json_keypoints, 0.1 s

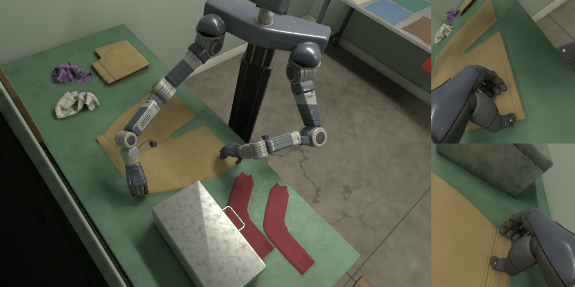R 676 -259 818, 0 0 -100, 72 69 0, 45, tips 15 17 124, 21 77 125, 4 77 125, -12 77 122, -28 79 109. L 371 52 816, 0 -1 -100, 37 93 -1, 44, tips 15 -17 124, 21 -76 126, 4 -77 125, -12 -77 122, -28 -80 109. Base. Camera 1205 152 2041, -58 -13 -80, -35 93 10
{"right": {"points": [676.4, -259.2, 937.5, 653.1, -281.8, 817.5, 699.8, -236.7, 817.5], "thumb": [15.2, 17.1, 124.4], "index": [20.7, 76.8, 125.3], "middle": [4.3, 77.1, 124.8], "ring": [-12.2, 77.4, 121.6], "little": [-27.6, 79.5, 109.3]}, "left": {"points": [371.7, 53.9, 935.7, 383.1, 82.3, 815.3, 359.4, 22.4, 816.1], "thumb": [14.7, -17.1, 124.4], "index": [20.7, -76.4, 125.6], "middle": [3.8, -76.8, 125.3], "ring": [-12.2, -77.4, 121.6], "little": [-27.9, -79.5, 109.4]}, "base": [0.0, 0.0, 0.000]}

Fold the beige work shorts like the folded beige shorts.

{"right": {"points": [675.9, -258.8, 933.4, 652.3, -281.5, 813.5, 699.2, -236.2, 813.4], "thumb": [15.3, 16.8, 124.4], "index": [20.6, 76.9, 125.3], "middle": [4.3, 77.0, 125.7], "ring": [-12.3, 77.8, 121.6], "little": [-27.4, 79.0, 109.3]}, "left": {"points": [371.9, 53.2, 932.0, 383.7, 83.1, 811.9, 359.7, 22.6, 812.2], "thumb": [14.8, -17.4, 124.4], "index": [21.1, -78.2, 126.0], "middle": [3.3, -76.8, 125.8], "ring": [-12.3, -77.8, 121.5], "little": [-27.9, -79.4, 109.4]}}
